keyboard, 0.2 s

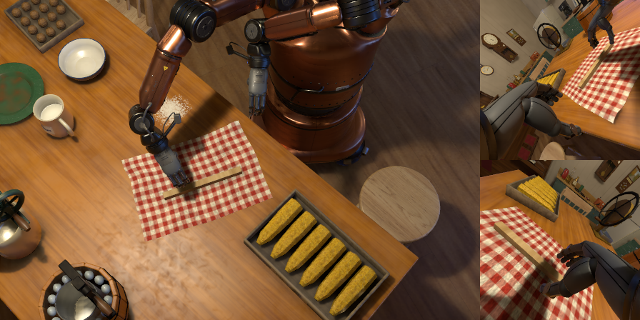R -193 1543 616, 22 97 5, 39 -4 -92, 56, tips 13 5 104, 17 73 105, 4 73 105, -11 74 102. L 14 1482 809, -10 97 -20, -7 20 98, 62, tips 13 -2 105, 18 -76 105, 3 -77 105, -10 -77 102. Camera 2418, -1 92 39, 100 1 0

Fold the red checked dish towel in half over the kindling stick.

R> a39 w10 k1 e1 j3 L> a16 f15 s14 i3 q4 l1 x1
